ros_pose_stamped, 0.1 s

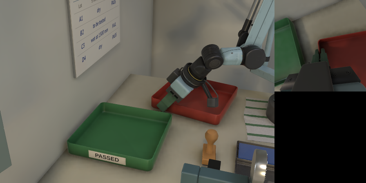R 317 -201 922, 31 -49 -81, -84 -54 1, 7. Camera 760 482 1374, -41 -79 -45, -89 46 1
pose: {position: {x: 0.3168, y: -0.2011, z: 0.9218}, orientation: {x: 0.836, y: -0.454, z: 0.268, w: 0.150}}
gripper: {position: 0.0066}

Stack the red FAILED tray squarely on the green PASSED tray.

pose: {position: {x: 0.3168, y: -0.2010, z: 0.9253}, orientation: {x: 0.841, y: -0.445, z: 0.267, w: 0.155}}
gripper: {position: 0.0000}
